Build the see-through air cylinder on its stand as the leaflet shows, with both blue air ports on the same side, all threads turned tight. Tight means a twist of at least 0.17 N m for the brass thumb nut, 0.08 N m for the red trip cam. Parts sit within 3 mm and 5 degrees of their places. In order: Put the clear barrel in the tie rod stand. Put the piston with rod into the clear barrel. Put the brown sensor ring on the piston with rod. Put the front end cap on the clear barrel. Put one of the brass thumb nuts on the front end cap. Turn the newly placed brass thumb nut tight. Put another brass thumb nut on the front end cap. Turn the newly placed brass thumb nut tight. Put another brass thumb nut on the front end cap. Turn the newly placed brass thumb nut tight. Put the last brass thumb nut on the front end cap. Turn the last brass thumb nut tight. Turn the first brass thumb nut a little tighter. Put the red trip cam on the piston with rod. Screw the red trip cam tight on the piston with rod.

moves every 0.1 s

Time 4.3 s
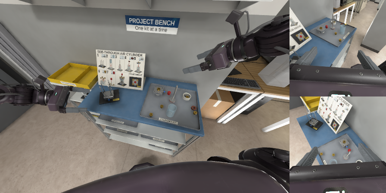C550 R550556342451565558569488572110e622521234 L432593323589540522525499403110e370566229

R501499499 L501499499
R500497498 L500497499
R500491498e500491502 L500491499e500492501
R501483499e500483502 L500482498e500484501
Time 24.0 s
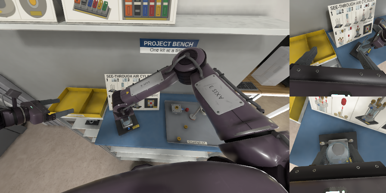C550 R466651332486593534592500539056e537544316 L401601321543557570585500448110e375552196

hold
hold
R501499499
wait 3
R501499499500500500513
hold
hold
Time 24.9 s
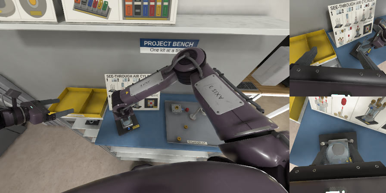C550 R466651332486593534592499539056e537544316 L401601321543557570585500448110e375552196

hold
hold
hold
R502498499
R502490499
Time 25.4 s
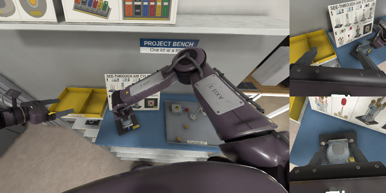C550 R467651332486593534592499539069e537544316 L401601321543557570585500448110e375552196

R501480499
R501469499
R502462499
R504467499
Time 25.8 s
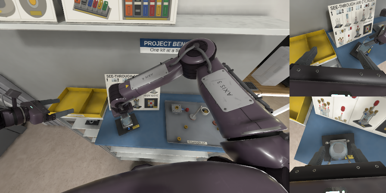C550 R467638332486593534592499539069e541537316 L401601321543557570585500448110e375552196

R510476500500501501500
R522486501501503501500
R534493502502505501500e525492501
R546497502503506501500e532492500
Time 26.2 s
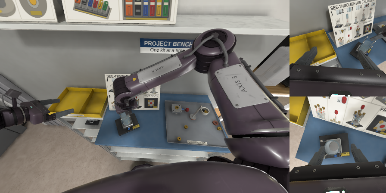C550 R475631332486592536594500535069e550532316 L402601321543557570585500448110e375552196

R552496503503507501471
R554496503503508501500
R555497505503508500500
R554497507503508500500e543496491
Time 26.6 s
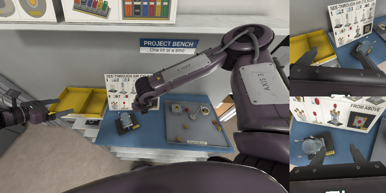C550 R498630334490590542597500524057e569530314 L401601321543557570585500448110e374552196

R553496509503508500500e545496487
R553496510503507500500e546500484
R553497510504507500500e550505480
R553496511504508501500e553518476
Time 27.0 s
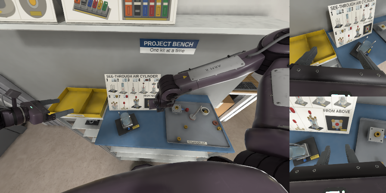C550 R521629338494588548599500513040e590530306 L401601321543557570585500448110e374552196

R553496510503508500500e555528471
R554497510503507500500e550526465
R554497510503507500500e546526459
R554496509504507500500
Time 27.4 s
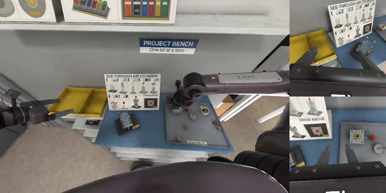C550 R544627343499585552600500502040e613541290 L401601321543557570585500448110e374552196

R555497506504508500500
R554498502503508500500
R554499499503507499500
R554499495504508499500
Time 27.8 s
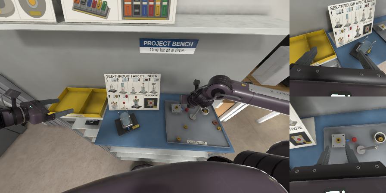C550 R568626345505583556600500491040e626552266 L401601321543557570585500448110e374552196

R553500491504508500500
R550501487503507500500e505526441
R545501486503506499500
R532501490503505499500
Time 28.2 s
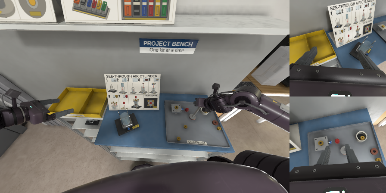C549 R590627340512580559598500480040e629563240 L401601321543557570585500448110e374552196

R521501493501504500500
R510500497
hold
hold
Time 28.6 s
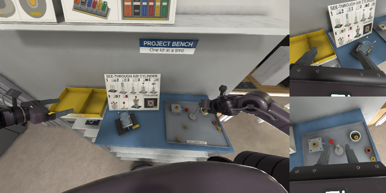C549 R596627338514579559597500477040e628564234 L401601321542557570585500448110e374552197

hold
hold
hold
hold
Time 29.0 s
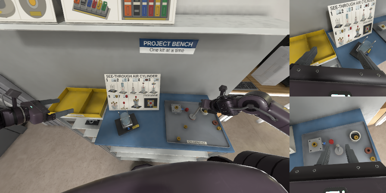C549 R595627338514579559597500477040e628564235 L401601321542557570585500448110e374552197

R499500499
hold
R500499498
hold
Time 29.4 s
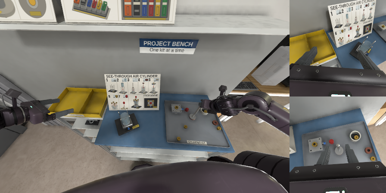C550 R595627338514579559597500477040e628564234 L401601321542557570585500448110e374552196

hold
R501503502
R502509507501500500500
R502515508
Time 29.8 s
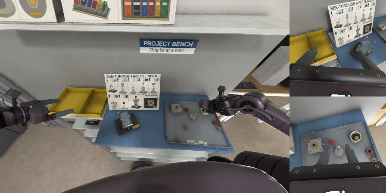C549 R596630340514579560597500477040e628564236 L401601321542557570585500448110e374552197

R502519507
R502522506e501489515
R502523505e502486517
R501520503e501488516
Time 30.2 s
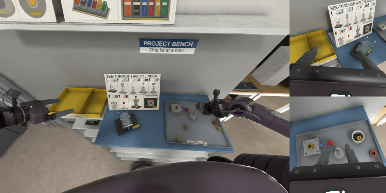C550 R597640343514579559597500477040e629559242 L401601321542557570585500448110e374552196

R501515502e500491514
R501509501e500495509
Re499499504
hold
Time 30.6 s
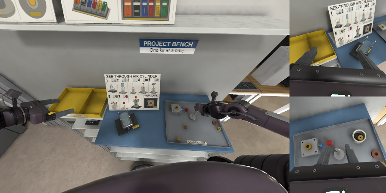C550 R597644344514579560597500477040e629557245 L401601321542557570585500448110e374552196

R500499499500500499460
hold
hold
hold
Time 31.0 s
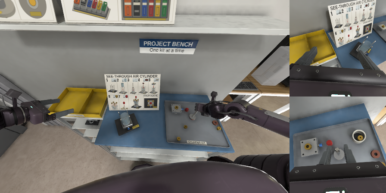C550 R597643344515579560597499477025e629557246 L401601321542557570585500448110e374552196

hold
hold
hold
hold
R500490499
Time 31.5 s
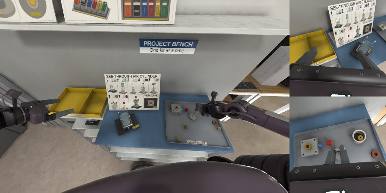C550 R597643344515579560597500477012e629557245 L401601321542557570585500448110e374552196

R497481499500499500500
R486476501500496501500
R475475503500493501500
R463474506501490500500
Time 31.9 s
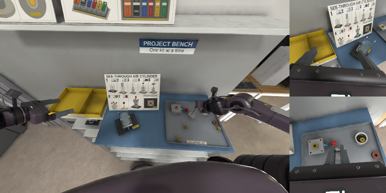C549 R591634345510579560598500483012e629557245 L401601321542557570585500448110e373552196

R455473507501488500500
R451473507500486500500
R451474507500486500500
R452474507501487500500
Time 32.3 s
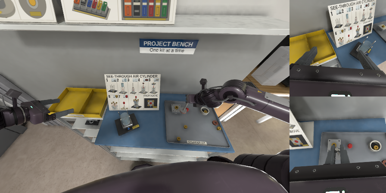C550 R570623348499579561600500502012e628554258 L401601321542558570585500448110e374552196

R451474506501488500500
R451475505500488500500
R451475504500488500500e483483540
R451475501501488500500e481481537
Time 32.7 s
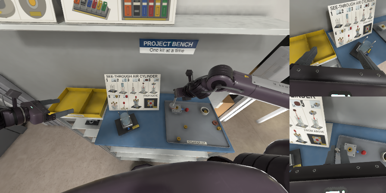C550 R548613351487579560598500521012e623549275 L401601321542557570585500448110e374552196

R451475498501487500500e480479532
R451476493500487500500e479482530
R452475490500488500500e476481529
R452477487500488501500e475481526
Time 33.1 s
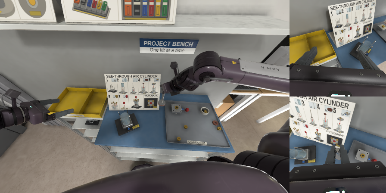C550 R526602349476579556592500539012e613540289 L401601321542557570585500448110e374552196

R451479485501487501500e474481523
R451485481501487500500e471485524
R451492478500486500500e470489523
R452500475500486500500e470492522
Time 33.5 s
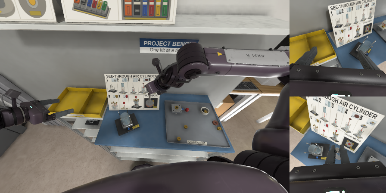C550 R504596342466579550582500557012e601532299 L401601321542557570585500448110e374552196

R452505475500486501500e468495521
R451507477500486501500e465497521
R451507482500486500500e462499520
R451506487501487500500e461501518
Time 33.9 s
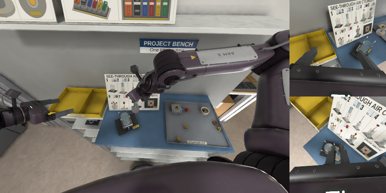C550 R482599333456579542568500573012e586530309 L401601321542557570585500448110e374552196

R454506491501488500500e463503515
R466504494500491500500e473502510
R479502496500494501500
R492500497500497501500 L503499498500500500500
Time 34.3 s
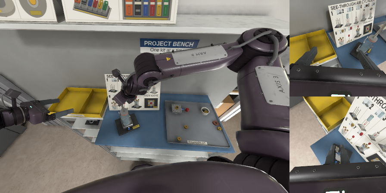C550 R466601330450579536557499582012e574531313 L401601321543557570585500448110e375552196

hold
hold
hold
hold
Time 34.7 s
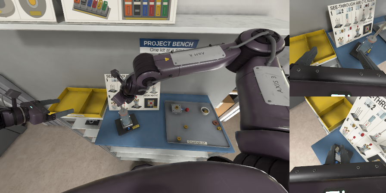C550 R465601330450579535557500582012e573531314 L401601321543557570585500448110e374552196

hold
R502499500
hold
L502498499
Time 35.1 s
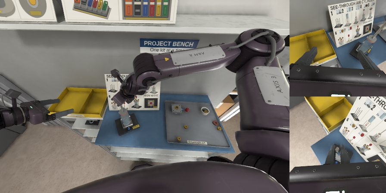C550 R465602331450579535557500582012e573532313 L401601321543557570585500448110e375552196

hold
hold
hold
R501505499
R502513500
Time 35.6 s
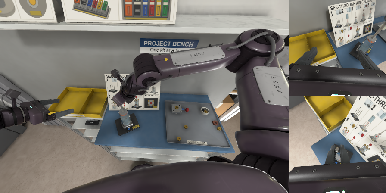C550 R465603331450579535557499582012e573532314 L401601321543557570585500448110e375552196

R502519499
R502520499
R502517499
R502512499
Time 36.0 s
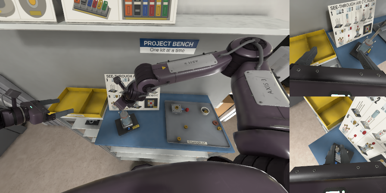C550 R465611331450579535557500582012e572537315 L401601321543557570585500448110e375552196

R501509498
R501510498
R502516498
R502522499
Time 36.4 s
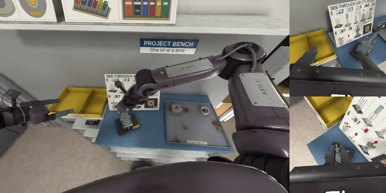C550 R465617331450579535557499582012e572540316 L401601321543557570585500448110e375552196

R501526500e495513503
R501527499e494513503
R502521498e496510502
R502515499e498508501
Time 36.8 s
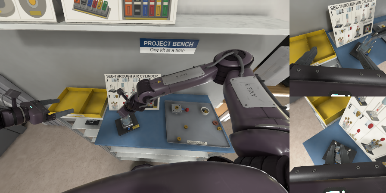C550 R465629331450579535557500582012e570546317 L401601321543557570585500448110e375552195

R502510499
R501507499
R501503499
hold
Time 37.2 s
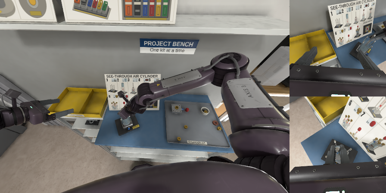C550 R465632331450579535557500582012e570548317 L401601321543557570585500448110e375552196

hold
R502500499501500500517
hold
hold
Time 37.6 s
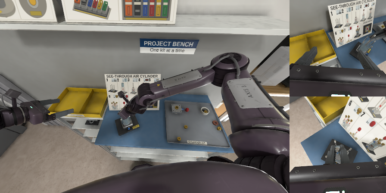C550 R465632331449579536557499582012e570548317 L401601321543557570585500448110e375552196

hold
R501500499
hold
R502498498
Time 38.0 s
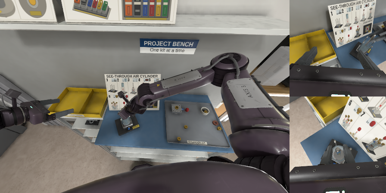C550 R465633331450579536557499582029e570548317 L401601321543557570585500448110e375552196

R508493495
R515487491
R525484491499500500500
R534485493
